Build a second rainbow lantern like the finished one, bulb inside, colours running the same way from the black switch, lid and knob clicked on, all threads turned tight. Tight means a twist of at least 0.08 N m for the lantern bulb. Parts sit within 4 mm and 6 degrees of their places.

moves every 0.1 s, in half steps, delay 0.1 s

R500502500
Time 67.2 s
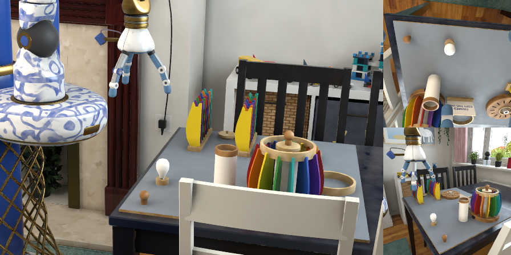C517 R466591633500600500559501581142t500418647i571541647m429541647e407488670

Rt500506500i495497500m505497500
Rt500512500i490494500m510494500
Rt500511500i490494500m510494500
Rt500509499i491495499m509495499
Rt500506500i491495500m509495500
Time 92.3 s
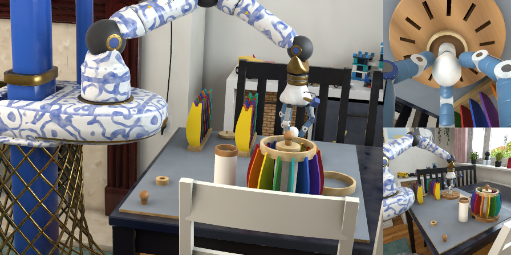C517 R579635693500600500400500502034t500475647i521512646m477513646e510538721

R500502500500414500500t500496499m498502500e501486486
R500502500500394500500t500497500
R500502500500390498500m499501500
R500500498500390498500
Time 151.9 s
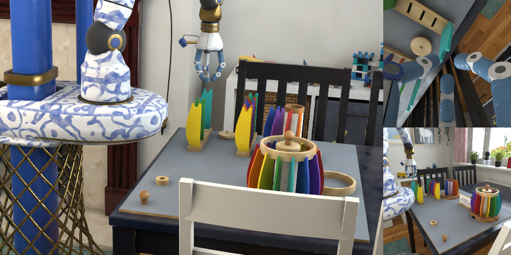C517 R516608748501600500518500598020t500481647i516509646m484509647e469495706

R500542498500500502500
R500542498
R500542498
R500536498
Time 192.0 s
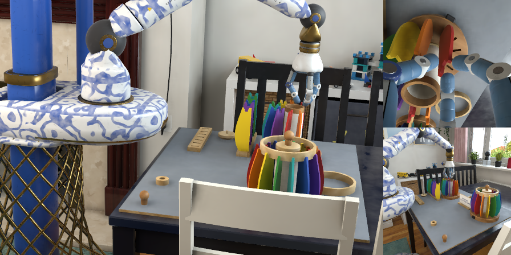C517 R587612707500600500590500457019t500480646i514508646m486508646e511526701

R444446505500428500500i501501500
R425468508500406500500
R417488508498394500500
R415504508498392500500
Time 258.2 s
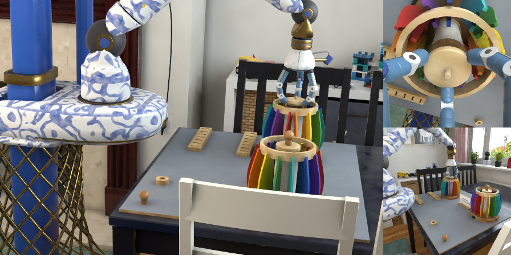C517 R579610694500600500474500404050t500468646i528517646m470517646e505516689

R500512500
R500508500
hold
hold
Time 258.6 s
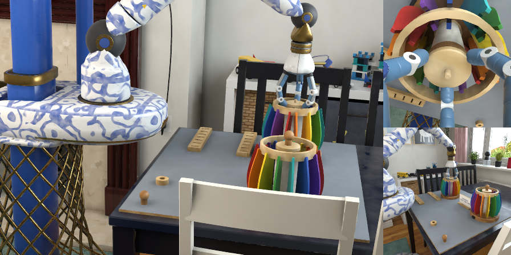C517 R579612694500600500474500404050t500468646i528517646m470517646e505517689

hold
R498504500t500529487i463480478m537478478
R500506500t500530486i462479476m538478476
R500510500m539478476
R500512500
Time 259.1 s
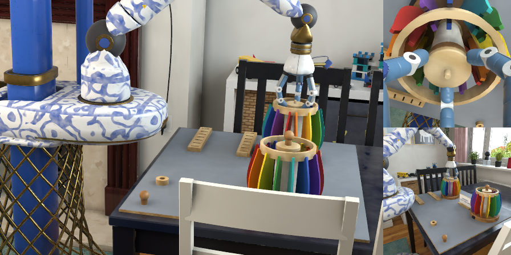C517 R579613694500600500474500404050t500468645i528517646m470517646e505517689

R500516500
R500520500
R500522500
R500522500
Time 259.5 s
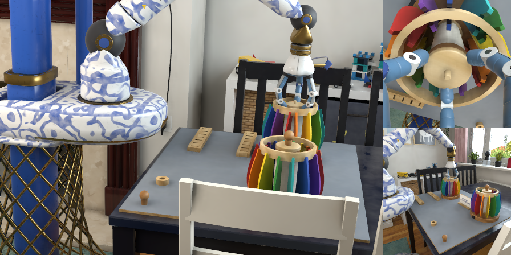C517 R579614694500600500474500404050t500468645i528517645m470517645e506517689

R500522500i463478477m538478477
hold
hold
R500522500
hold
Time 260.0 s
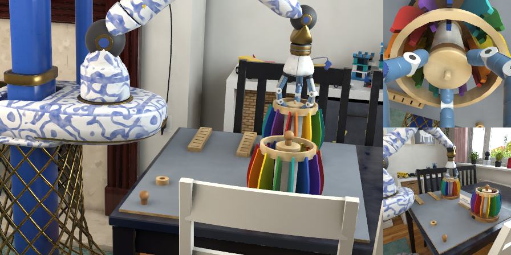C517 R579614694500600500474500404050t500468645i528517645m470517645e506517689

hold
R500516500
R500506500
R500500500
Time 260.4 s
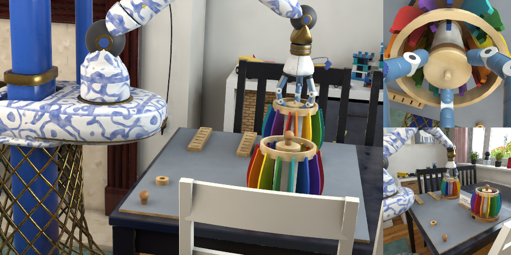C517 R579614694500600500474500404050t500468645i528517645m470517645e506517689

R500494500
R500494500
hold
hold
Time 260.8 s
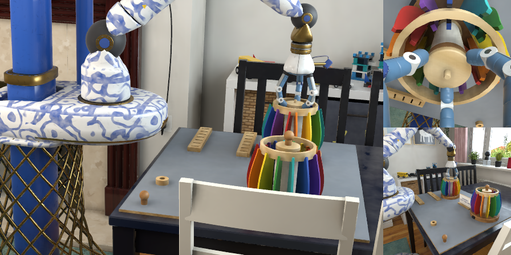C517 R579612694500600500474500404050t500468645i528517645m470517645e505517689

hold
R498506500
R500512500
R500510500
hold
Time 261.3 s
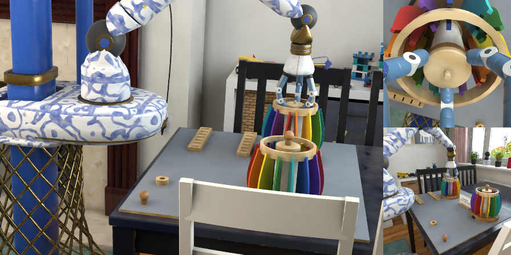C517 R579613694500600500474500404050t500468645i528517645m470517645e506517689

hold
Rt500524490i471483485m530483485
Rt500508498i489494497m511494497
Rt500499500i500500501m500500501
Rt500499500i501500500m499500500
Rt500499500i501501500m499501500
Rt500499500i501501500m499501500
Rt500498500i501501500m499501500
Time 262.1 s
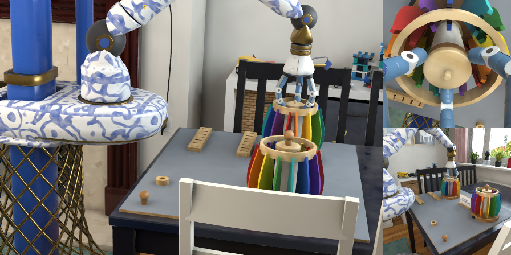C517 R579614694500600500474500404055t500465646i530518646m467519646e506517689

R500500500
R500488500
R500472500t500499500i501501500
R500466500t500499500i502501500
R500470500t500498500
